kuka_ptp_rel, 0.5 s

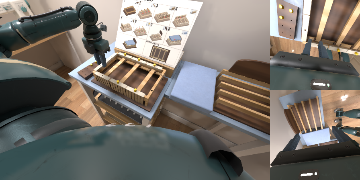R joints 134 25 -131 57 132 -98 -70, 548 -258 350, 0 0 -100, -100 0 0, 110. L joints 73 83 -67 112 90 -96 29, 378 407 128, -1 0 -100, 0 -100 0, 24. Torso joints 360. Base. Head 31 52. Camera 94 39 461, 53 32 -78, 52 -85 0

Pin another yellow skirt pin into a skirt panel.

L: PTP_REL {A1 -1.49, A2 0.01, A3 1.20, A4 -19.30, A5 -2.26, A6 0.68, A7 -19.48}
